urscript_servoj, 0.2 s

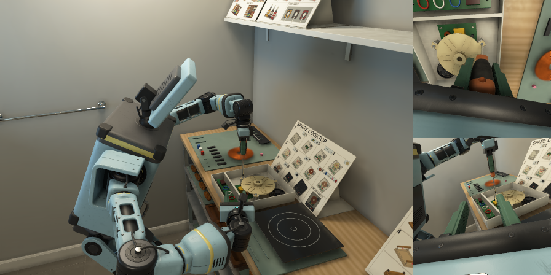R joints 99 74 -85 110 -2 53 -101, 442 -196 205, 1 100 -1, 100 -1 1, 50. L joints 126 39 -84 102 100 -100 -114, 495 181 193, 0 -1 -100, -5 100 -1, 33. Torso joints 411. Base. Camera 395 -1115 855, -5 91 -42, 100 3 -4
servoj([1.7329, 1.2853, -1.4844, 1.9245, -0.0429, 0.9194, -1.7649]) # right
rq_move(138) # right
servoj([2.1997, 0.6840, -1.4716, 1.7733, 1.7480, -1.7408, -1.9847]) # left
rq_move(179) # left
set_torso([0.411])
set_base([0.000, 0.000, 0.0000])

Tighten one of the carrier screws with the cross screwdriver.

servoj([1.7351, 1.2861, -1.4834, 1.9256, -0.0433, 0.9191, -1.7625]) # right
servoj([2.2205, 0.6804, -1.4897, 1.7697, 1.7598, -1.7315, -1.5270]) # left
rq_move(255) # left
set_base([0.000, 0.000, -0.0001])
